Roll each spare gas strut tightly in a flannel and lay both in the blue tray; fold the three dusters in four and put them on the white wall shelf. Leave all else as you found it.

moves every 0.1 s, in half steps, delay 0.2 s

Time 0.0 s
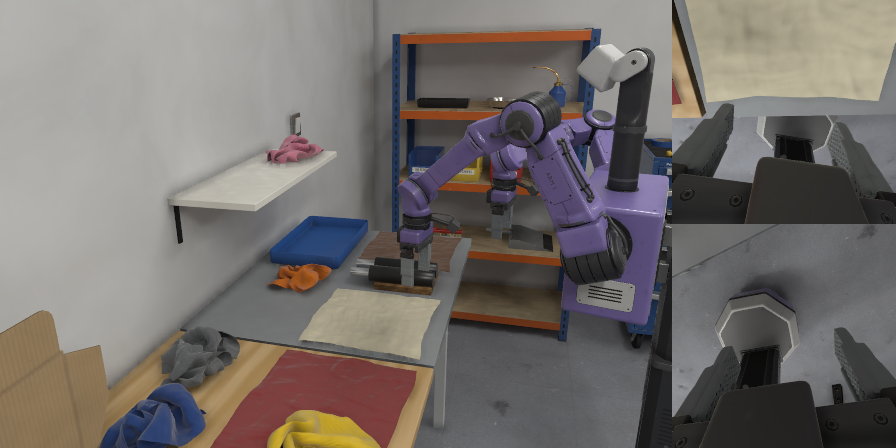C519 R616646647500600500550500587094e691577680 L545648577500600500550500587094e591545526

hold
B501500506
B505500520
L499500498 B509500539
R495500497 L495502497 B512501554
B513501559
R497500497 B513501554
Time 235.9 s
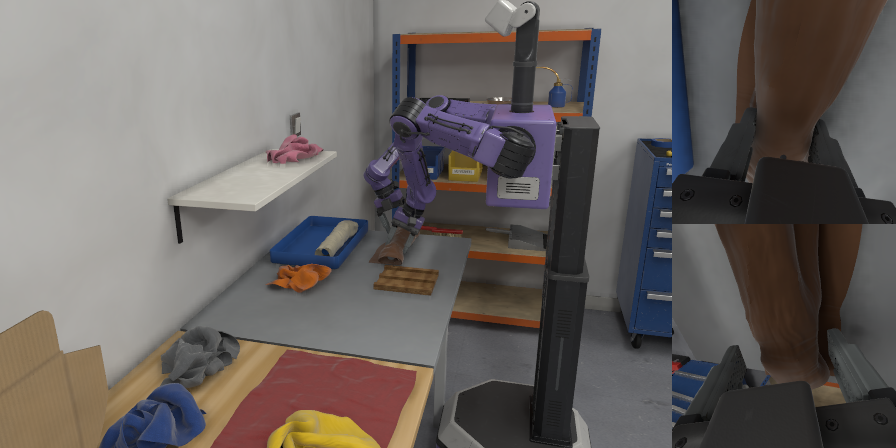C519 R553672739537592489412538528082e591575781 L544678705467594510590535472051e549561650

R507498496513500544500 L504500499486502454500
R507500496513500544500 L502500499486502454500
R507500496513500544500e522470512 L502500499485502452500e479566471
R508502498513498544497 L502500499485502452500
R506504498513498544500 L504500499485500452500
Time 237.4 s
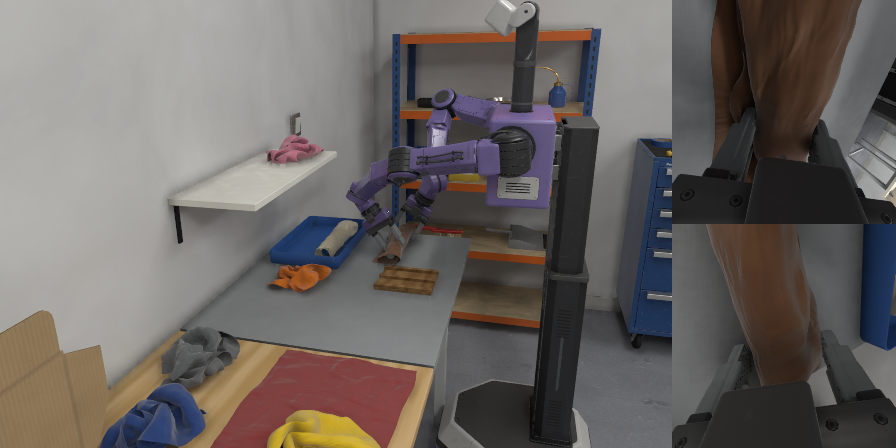C519 R554676738453587515417451527070e599570788 L545678705554582484578443475051e545593646

hold
R496508501500500500497
R492514502
R492512502500500500494
R496506501
R498502501500500500494e503508503
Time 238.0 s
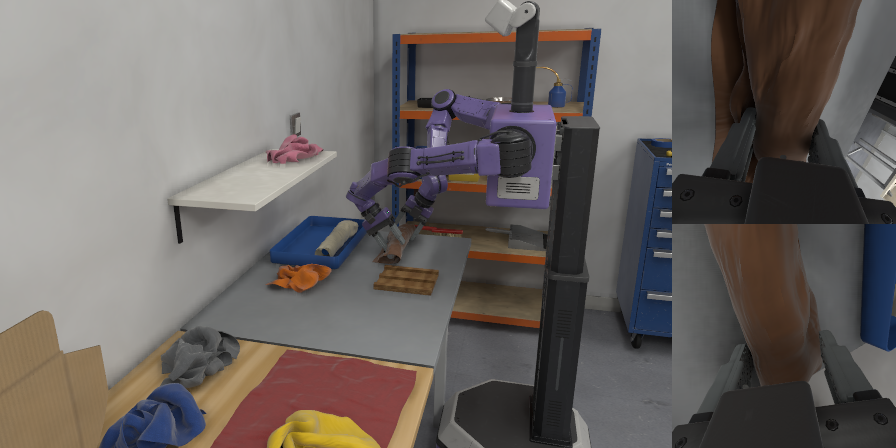C519 R554677738453587515417450527067e598571787 L545678705555582484578443475051e545593647

hold
R498498501501500502494
hold
R496498499501500502494
hold
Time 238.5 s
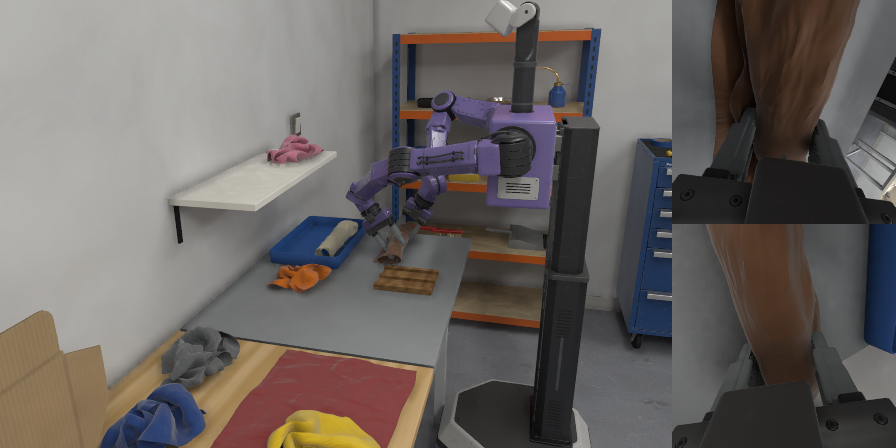C519 R554678739453587515417451527052e598572788 L545678706555582484579443477051e545593647

R496498501501500502494
hold
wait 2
L500496500502504499510
L496490501502504499520
L488482502502502506500
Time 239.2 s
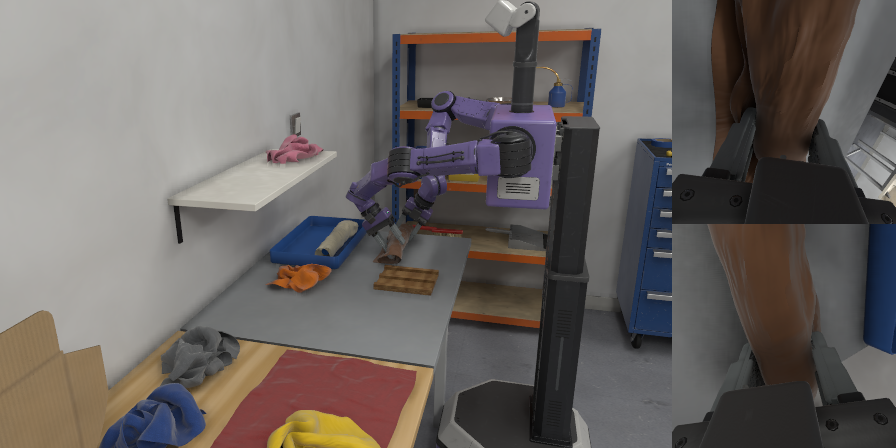C519 R554678739453587515417450526051e598572788 L545678706555582484579443477056e545593646

R499498498499500496500 L482478503503502511506
R499498498495500485500 L484474503507500523500e482456470
R502498499491500469500 L492478502510500533505
R502498499488500460500 L498480499512500540500
R502498499487500456500 L500484500513500544500
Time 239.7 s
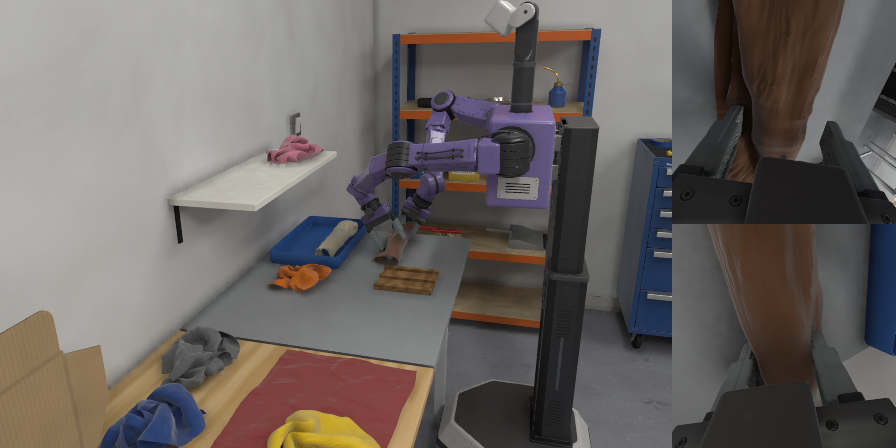C519 R553678739456589514415454527051e598571787 L543674706547587485583450474082e543589645

R499498498486500454500e487472479 L504488499513500544500
R499498498486500454500 L506494498513500544500
R501498498484500455500 L508498498513500544500
R501498498484500455500 L508500498515500543497e508442500
R503500497484500453500 L508500498515500543497
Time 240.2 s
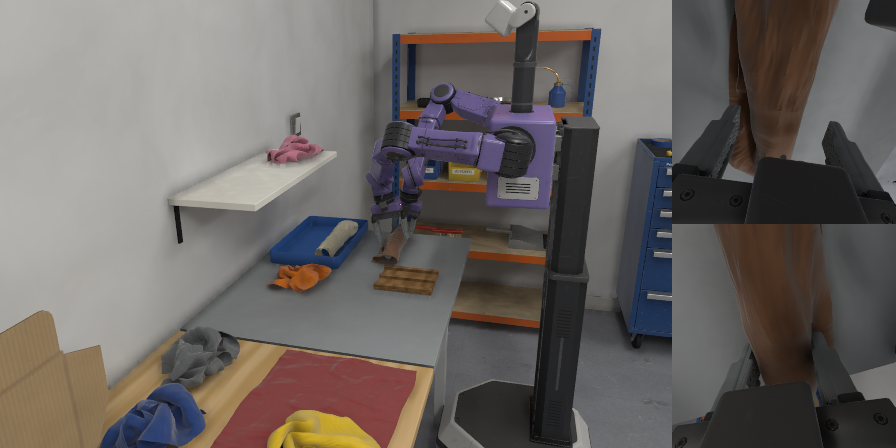C519 R553678739487599505406486530051e596564784 L543671706517598494594482471082e541574638

R503500497485500452500 L508502498513500544500
R505500496484500453500e481546491 L506504498513500544500
R506500498484498453500 L506508498513500542496
R506500498484498453500 L503514497513500542500
R504500499484498453500 L499518498513500544495e541476561
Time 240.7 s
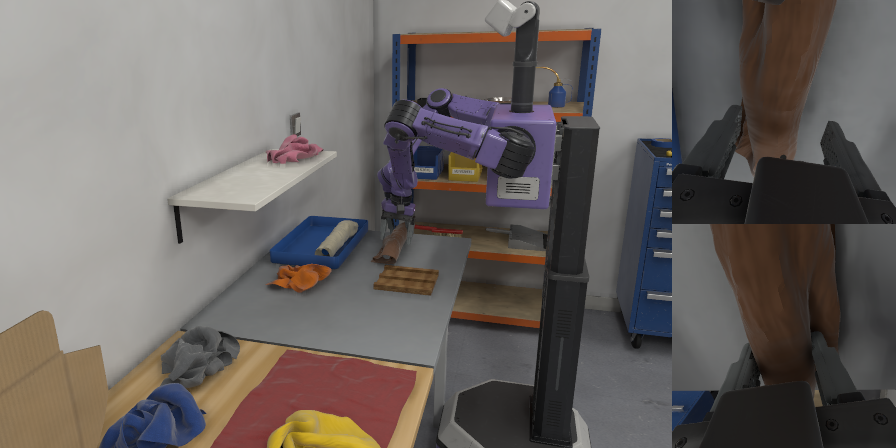C519 R553678739520598494407521531051e593569782 L544672706485599505594516471075e544561641

R503498497484500455500 L496520499513500544500e530500551
R503498497485500457500 L494518502513500542500e513522536
R501498498491500469500 L497512503511500530500e505524524
R501500498495500483500 L499506502
hold
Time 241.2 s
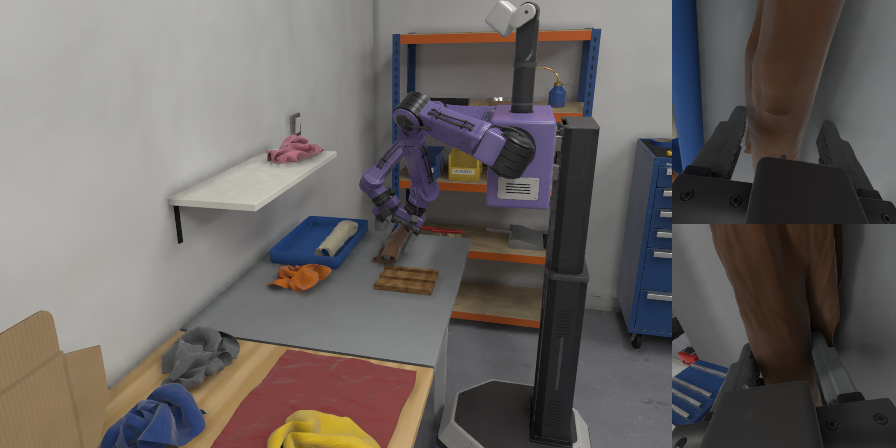C519 R553678739551585484419553526051e587579776 L544676705456589513585546473070e551557652

hold
hold
hold
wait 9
L496506501501500504497e496512499
L492514502502500506494e494522502
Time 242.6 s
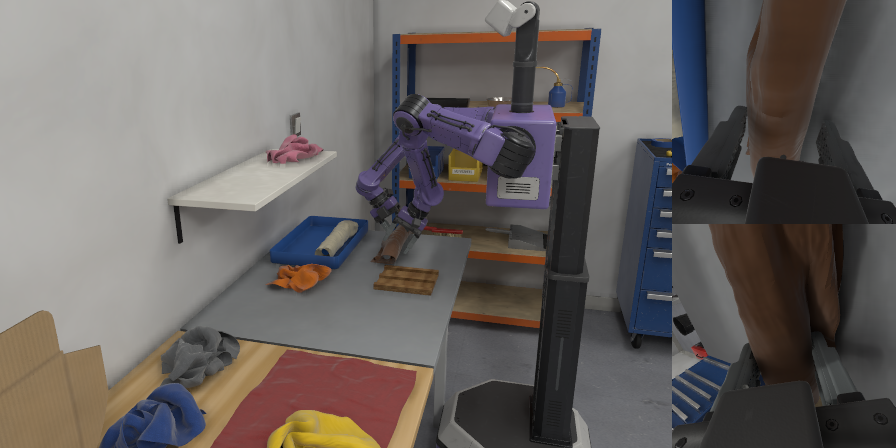C519 R553678738554582483422557526051e585582774 L544676706452586515583550475070e552559654

L492514502502500506494e494522502
L496508501501500504494e496514501
L500502500501500502494
L502500499500500500494
L502502499500500500494
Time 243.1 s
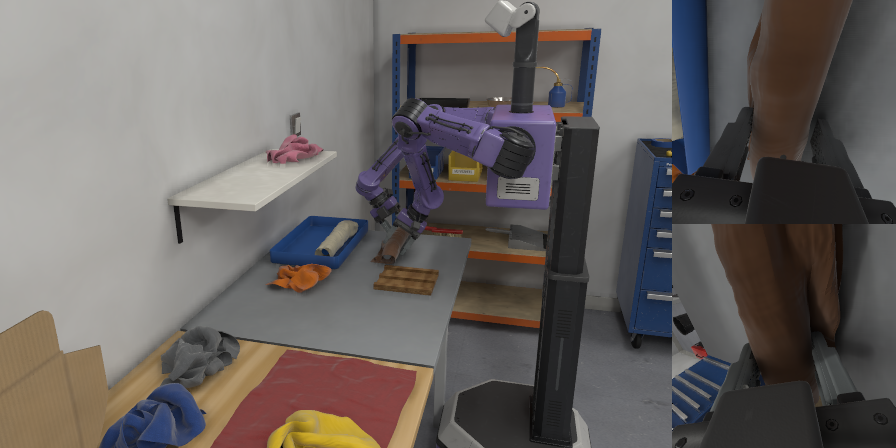C519 R554678738555582483422557525051e585582774 L542678706449585516581553475056e551562654

L502502499499500498494
hold
hold
L504504499499500498494
R500500500500500500500
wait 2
R498496501500500500510
R494490502500500500521
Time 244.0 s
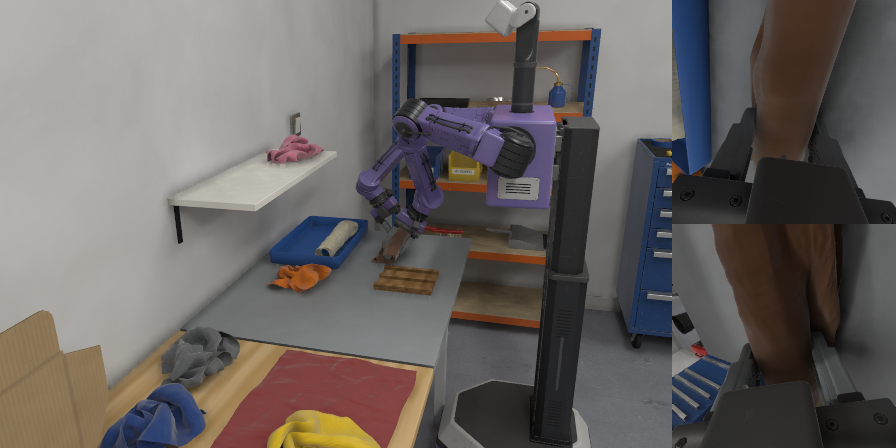C519 R554678738555582483422557525051e585582774 L542678706449584516581554475051e551562654

R489480503502502506500
R485478507503502511505 L502504499499502496500
R485474507507500523500 L502504499495502485500
R493478504512500534505 L503504497491500471500
R498482501515500542500e539446540 L504504499488500462500
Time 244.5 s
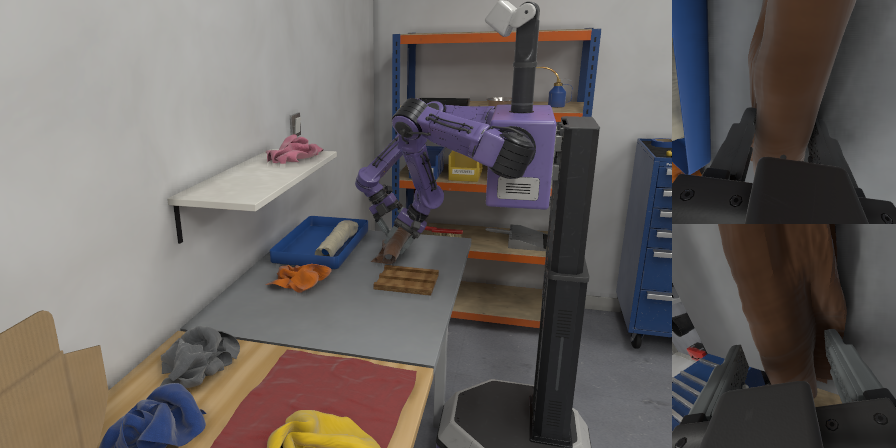C519 R552675739551584484420554526077e586579775 L542678706450585516581553475051e551562654

R501482498514500546500e541446538 L504504499487500456500
R503488497514500546500 L504504499487502456500
R505492496514500546500 L506504500486502454500
R508498498513500544500 L506504500486502454500
R509500495513498544500 L506502498488500453500
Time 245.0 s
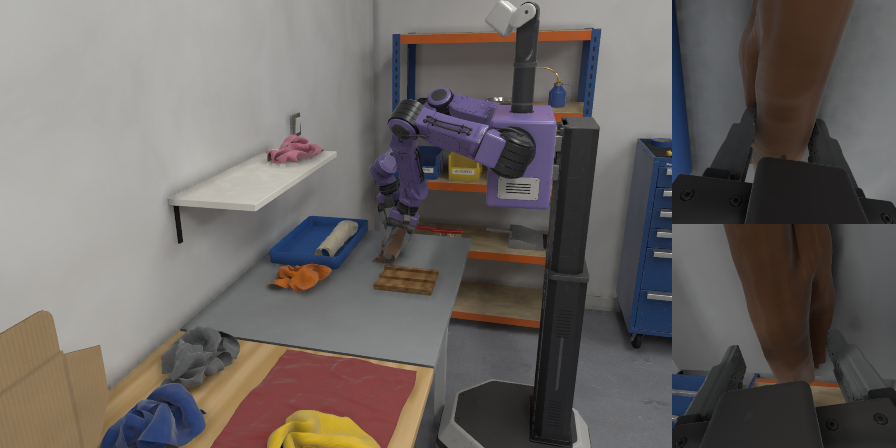C519 R552671739523597494408524530082e593568781 L542678706473596508592528472051e547562647

R510502497513498544500e521462506 L506502498488500453500
R510502497514498546497e515466500 L506502498488502453500
R508504498514500546500e508476498 L506502498487502456500
R505508496514500546496 L506502498487502456500
R503512497513500544500 L506502498487502456500
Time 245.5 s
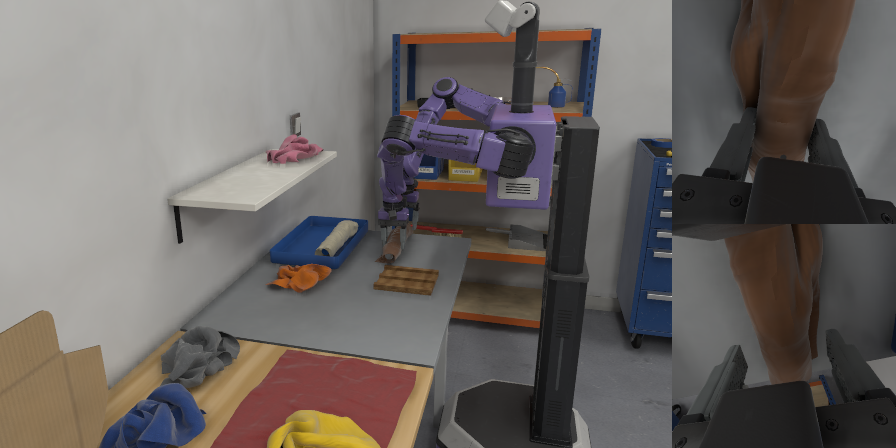C519 R553671739490599504405490530079e598559783 L543678706505600499595495471052e542571640

R499516498512498547495 L506500498489502455500
R496518499512498547500 L506500500489500455500
R494518500511500545500 L504500501487500458500
R493512498508500533500 L504500501491502469500
hold
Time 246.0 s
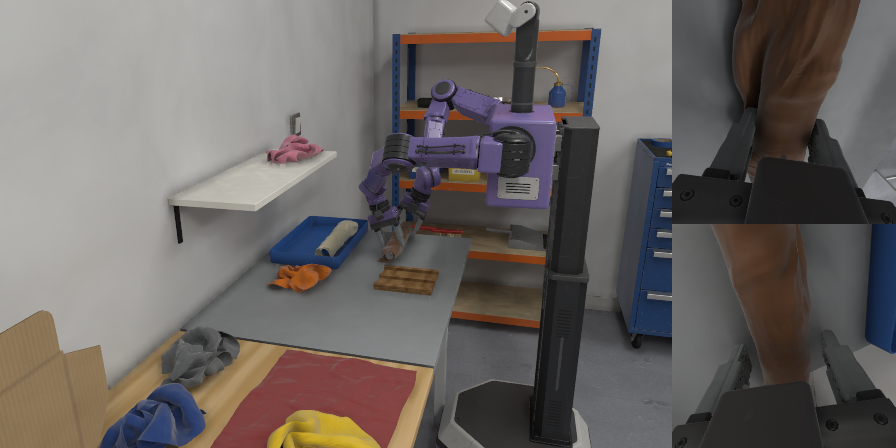C519 R554675739459590513414457527070e597561784 L543678706535593489589463473052e541583641

hold
hold
hold
hold
R497508503500500500497
R493514504
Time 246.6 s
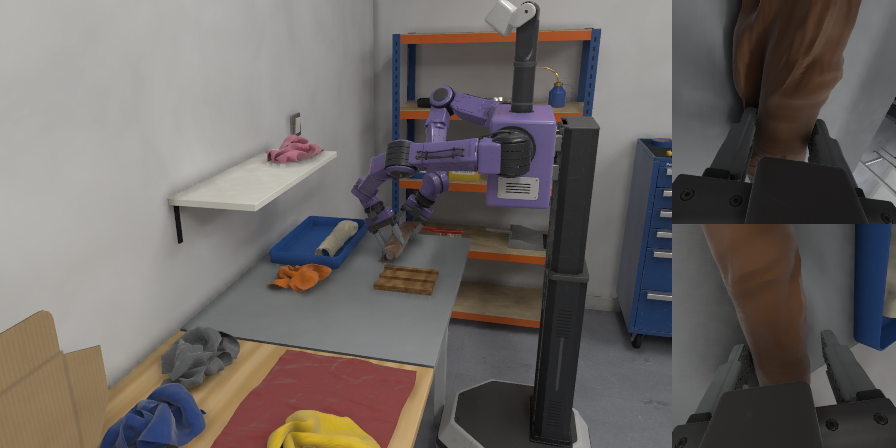C519 R553676738449585515419447526070e596567784 L544678706544589486585454473052e543588644

R494512502500500500494
R496506501
R498502501500500500494
hold
R498500501500500500494
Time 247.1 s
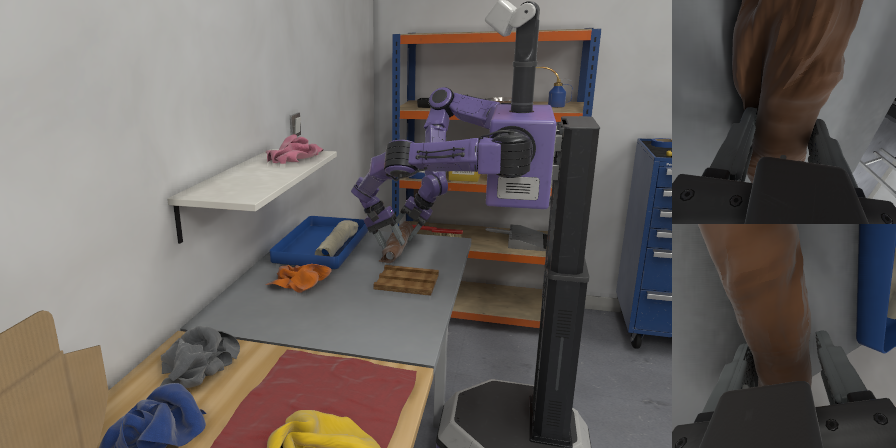C519 R552678739450585515419447526061e595568784 L544678706544589486585454474052e543588644

hold
R496498501501500502494 L504502499501502498500
hold
R496498501501502502494
hold
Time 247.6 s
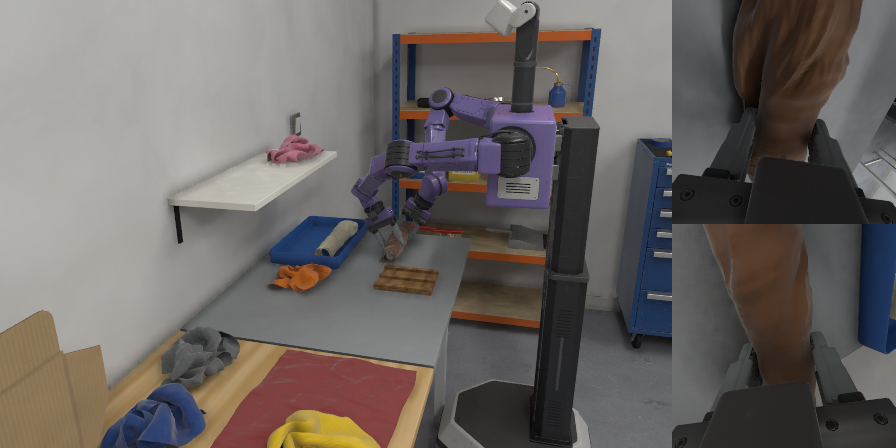C519 R553678739450585515419448525052e595568784 L544678706544589486585454474052e543588644

hold
hold
L500496500499502498510e501504496
L498490501500502500520e498502494
L492478502502502506500
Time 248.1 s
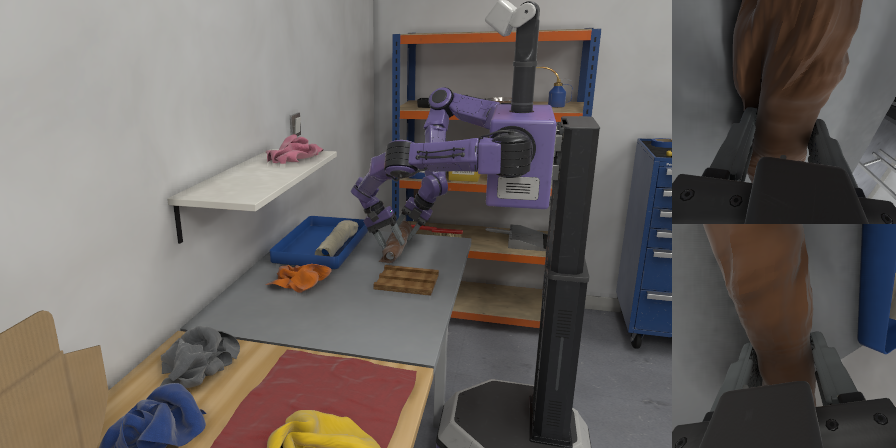C519 R553678739450585516419448525051e595568784 L544678706544589487585454474052e543588644

R500498500499500498500 L488470502503502511505
R500498500496500487500 L490472501507500523500
R502498499492500473500 L494478500509500531505
R502500499489502464500 L500482500512500538500
R504498499487502458500 L501484498514500540500
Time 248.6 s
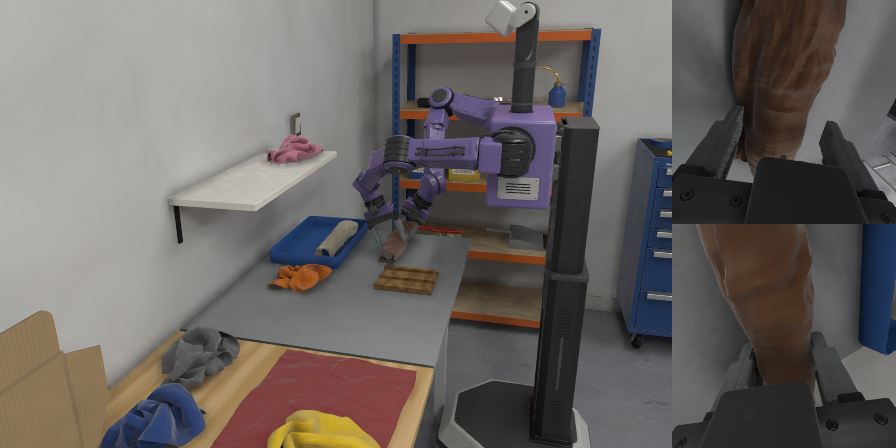C519 R552678739453587515417451526051e595568784 L542673706537592488588461473082e542584642

R504498499487500458500 L506488498514500540500
R503498497485500457500e491470476 L506494498512500540500e506442492
R501498498485500458500 L508498498512500540500
R501498498485500458500 L510502497512500540500
R503498497487500458500 L510502497512500540500
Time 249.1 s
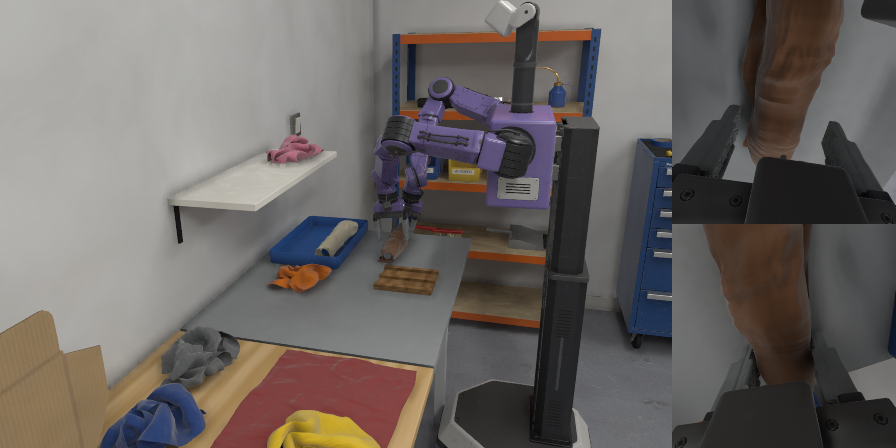C519 R553678739481598506407480530051e593559779 L542671706509600497595491470082e541570638

R503496497487500458500 L510502497512500540500
R505496496487500456500 L508506498512500540500e534450544
R505496496485500457500 L505510496512500540493
R505498496485500457500 L503514497512500540500
R503498497485498457500 L499518498512500540494e530496550
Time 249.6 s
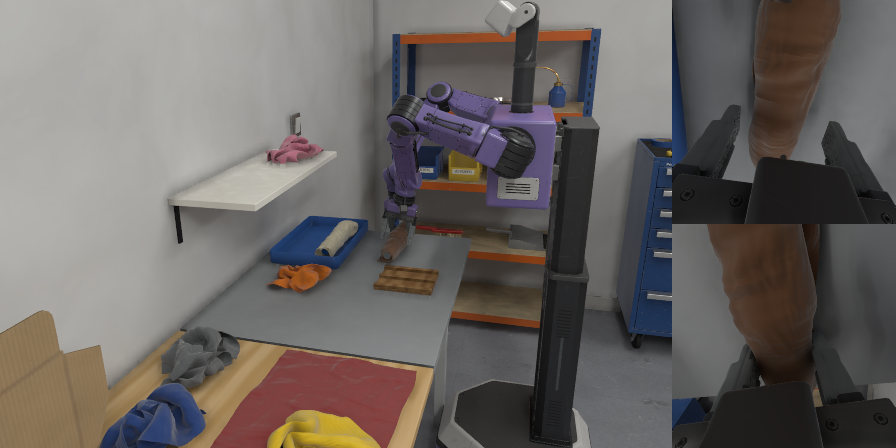C519 R553678739512599497406512531051e592563779 L544672706479598506593522471082e546558643

R505496496485498457500 L496518501512500540495e513520536
R503496497486498460500 L497518503512500538500e502538527
R503496497491500471500 L497512503510500526500e498530515
R501498498495500485500 Le498518507
hold
